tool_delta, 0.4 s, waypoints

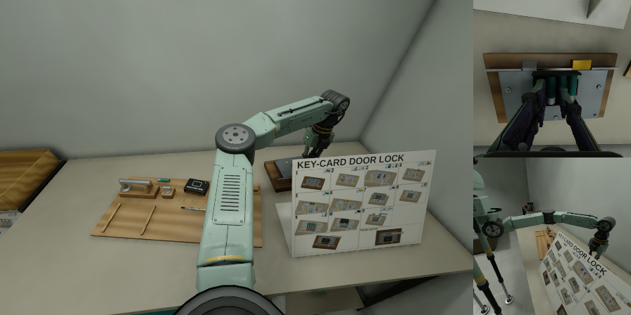R 281 499 537, -8 100 -2, -98 -8 -19, 19. Base. Camera 1355, 0 66 75, 100 0 0

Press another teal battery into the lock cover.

R501500498509500500481 B500500500
